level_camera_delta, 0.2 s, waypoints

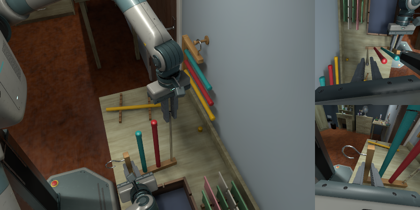R -163 916 521, -33 45 83, 93 0 36, 19. L 3 707 590, 1 100 1, -87 1 -49, 19. Base. Camera 1029, -4 74 67, 100 6 0

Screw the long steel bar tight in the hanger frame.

R500501500499499499481 L501500500500501500485 B500500500
